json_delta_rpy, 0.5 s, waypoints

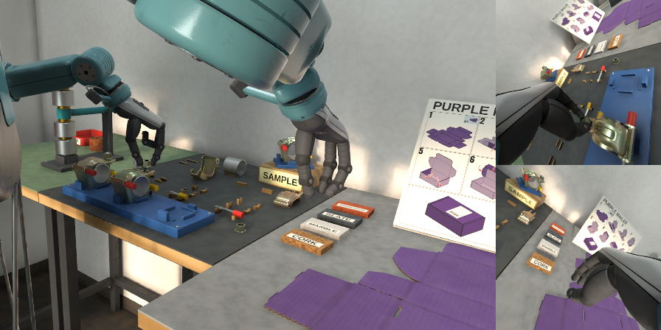R 520 -242 147, 0 0 -100, 100 0 0, 17, tips 15 31 124, 21 62 126, 4 63 125. L 418 179 101, 0 1 -100, -96 28 0, 4, tips 16 -32 124, 16 -59 125, 6 -45 62. Base. Camera 76 -669 335, 57 78 -25, 82 -57 6

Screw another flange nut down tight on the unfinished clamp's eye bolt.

{"right": {"position": {"x": -0.1, "y": -0.2, "z": -0.1}, "grip": 0.18, "thumb": {"thumb_x": 0.1, "thumb_y": -0.3, "thumb_z": 0.0}, "index": {"index_x": -0.1, "index_y": 0.3, "index_z": 0.0}, "middle": {"middle_x": 0.0, "middle_y": 0.5, "middle_z": -0.1}}, "left": {"position": {"x": -0.2, "y": -1.7, "z": 0.0}, "rotation": {"roll": -0.1, "pitch": -0.1, "yaw": -61.9}, "grip": 0.00, "thumb": {"thumb_x": 0.9, "thumb_y": -14.7, "thumb_z": -4.8}, "index": {"index_x": 2.8, "index_y": 14.0, "index_z": -5.0}, "middle": {"middle_x": -0.1, "middle_y": 0.5, "middle_z": 0.7}}, "base": {"forward": 0.1, "left": 0.0, "turn_left": 0.0}}
